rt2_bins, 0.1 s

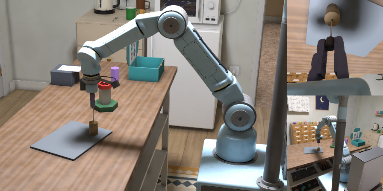R 605 24 1001, 0 0 -100, -25 97 0, 13. Base. Camera 94 1593 1700, 18 -91 -38, -98 -20 1

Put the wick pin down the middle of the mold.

0 128 128 137 128 128 128 254 128 128 128
